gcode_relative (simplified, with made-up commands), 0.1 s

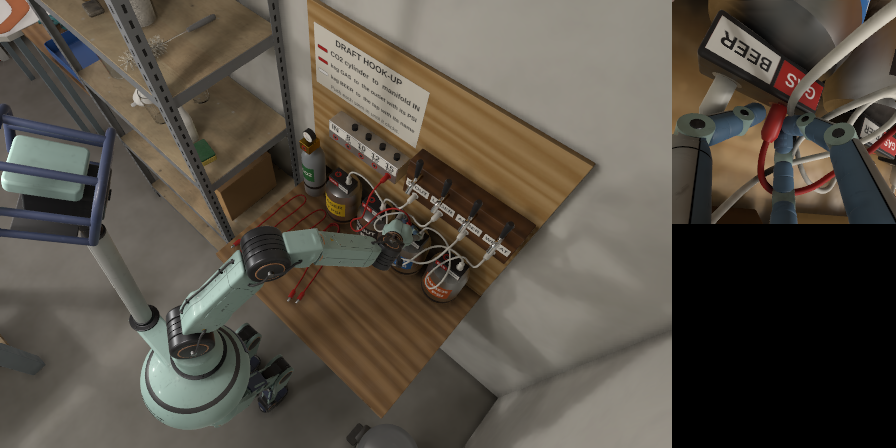R 653 -215 244, 77 20 -61, -21 98 5, 13, tips 0 -27 146, 4 4 144, -10 5 147. Base. Camera 4 -505 1444, 36 33 -87, 68 -74 0

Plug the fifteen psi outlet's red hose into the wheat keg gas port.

G91 G1 X-0.6 Y-0.2 Z0.8 A0.0 B0.0 C0.0 S32.0
M100 (index) 3.5 0.1 0.2
